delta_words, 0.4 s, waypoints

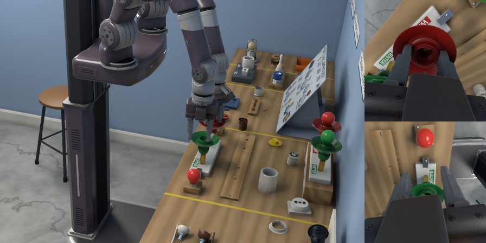R 99 802 1406, 0 100 0, -100 0 10, 50. L 158 864 1639, 0 100 0, 93 0 38, 45. Base. Camera 1792, 3 47 88, 100 -5 0

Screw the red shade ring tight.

R right 0 tipaway 0 L left 1 cw 18 close 2 B500500500
